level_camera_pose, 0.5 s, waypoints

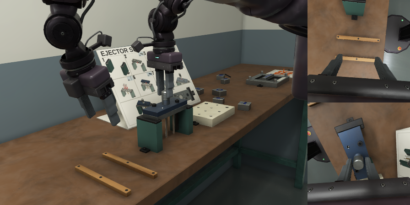R 25 222 842, 0 100 0, -60 0 80, 30. L -126 212 619, 21 94 26, 76 0 -65, 75. Base. Camera 375, -1 29 96, 100 4 0
R506555460500600500440500580030 L469553405521594526576500435075 B500500500

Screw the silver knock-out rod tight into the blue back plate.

R507555461500600499440500580000
